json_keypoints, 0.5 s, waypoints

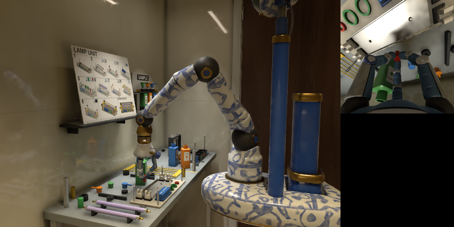R 469 117 65, 5 -9 -99, 84 54 -1, 10, tips 0 -13 146, 11 6 146, -11 7 146. Base. Camera -36 1140 430, 35 -93 -8, -94 -35 0
{"arm": {"points": [463.1, 127.5, 184.3, 456.6, 108.9, 65.0, 481.4, 124.9, 64.8], "thumb": [0.0, -12.6, 146.0], "index": [11.1, 6.3, 145.9], "middle": [-11.1, 6.6, 146.5]}, "base": [0.0, 0.0, 0.000]}

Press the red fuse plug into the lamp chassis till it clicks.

{"arm": {"points": [374.5, 50.7, 189.4, 356.2, 36.7, 69.9, 396.8, 44.1, 69.9], "thumb": [0.0, 12.5, 129.9], "index": [-18.1, -9.6, 121.8], "middle": [19.9, -12.5, 120.4]}, "base": [0.1, 0.0, 0.000]}
